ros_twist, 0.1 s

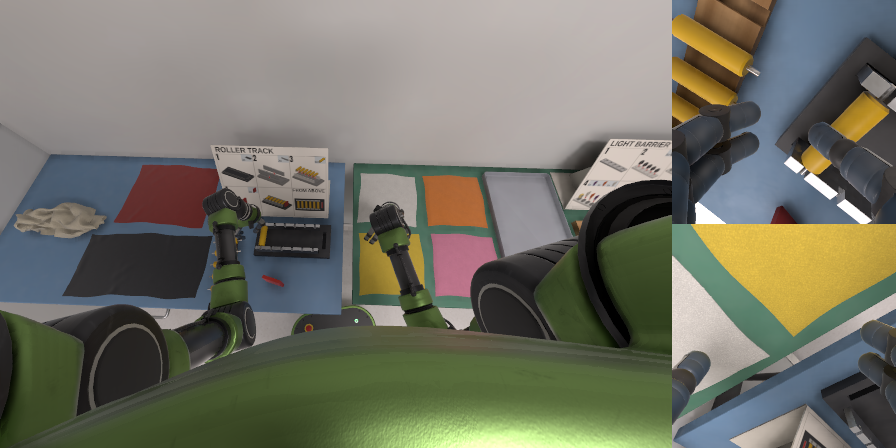R 427 -212 927, 10 10 -99, -75 67 -1, 99, tips 0 -59 145, 12 58 147, -12 57 146. L 491 262 894, -7 27 -96, 31 -91 -28, 32, tips 0 25 146, 12 -24 147, -12 -24 147. Base. Head -9 66. Camera 92 -9 1764, 40 -6 -91, -15 -99 0

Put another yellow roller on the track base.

right_twist: {linear: {x: 0.000, y: 0.000, z: 0.000}, angular: {x: 0.00, y: 0.00, z: 0.00}}
right_gripper: {position: 0.100}
right_thumb: {thumb_x: 0.000, thumb_y: 0.000, thumb_z: 0.000}
right_index: {index_x: 0.000, index_y: 0.000, index_z: 0.000}
right_middle: {middle_x: 0.000, middle_y: 0.000, middle_z: 0.000}
left_twist: {linear: {x: 0.006, y: 0.060, z: 0.002}, angular: {x: -0.16, y: -0.03, z: 0.65}}
left_gripper: {position: 0.032}
left_thumb: {thumb_x: 0.000, thumb_y: 0.000, thumb_z: 0.000}
left_index: {index_x: 0.000, index_y: 0.000, index_z: 0.000}
left_middle: {middle_x: 0.000, middle_y: 0.000, middle_z: 0.000}
cmd_vel: {linear: {x: 0.000, y: 0.000}, angular: {z: 0.00}}
head: {pan: 0.00, tilt: 0.00}
